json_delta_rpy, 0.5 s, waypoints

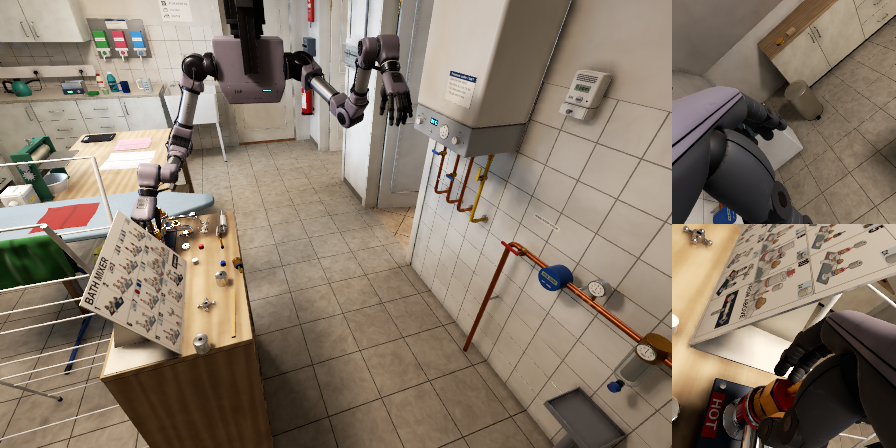R 493 -428 107, 0 -1 -100, 97 -23 0, 43, tips 15 18 124, 23 76 125, 5 76 125, -11 40 66, -27 38 59. L 592 425 530, 0 0 -100, -100 0 0, 96, tips 15 12 123, 26 -105 124, 5 -106 125, -16 -106 122, -40 -102 103. Base. Camera 1602 -21 831, -80 22 -57, 25 97 3

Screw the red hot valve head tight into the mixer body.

{"right": {"position": {"x": -0.6, "y": 0.0, "z": 0.8}, "rotation": {"roll": 0.8, "pitch": -0.2, "yaw": 37.9}, "thumb": {"thumb_x": 0.0, "thumb_y": -0.4, "thumb_z": 0.0}, "index": {"index_x": 0.0, "index_y": 0.1, "index_z": 0.0}, "middle": {"middle_x": 0.0, "middle_y": 0.1, "middle_z": -0.2}, "ring": {"ring_x": -0.2, "ring_y": 0.0, "ring_z": -0.4}, "little": {"little_x": -0.3, "little_y": 0.2, "little_z": -0.2}}, "left": {"position": {"x": 0.1, "y": 0.0, "z": 0.1}}, "base": {"forward": 0.1, "left": 0.0, "turn_left": 0.0}}
